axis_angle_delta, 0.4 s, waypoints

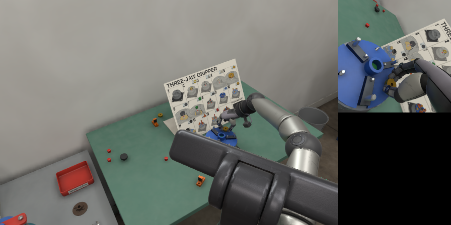R 623 -288 963, 0 0 -100, 69 72 0, 16, tips 15 28 103, 20 55 104, 6 58 105, -8 35 48. Base. Camera -77 108 1721, 75 -16 -64, -25 -97 -5

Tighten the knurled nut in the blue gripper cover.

position: 0.1 0.0 -0.2; rotation: 0.00 0.00 -1.00 24.8; gripper: 0.1; thumb: -0.2 2.4 -1.0; index: -0.1 -0.4 -0.1; middle: -0.1 -1.7 -0.7; ring: 0.0 0.1 -0.1
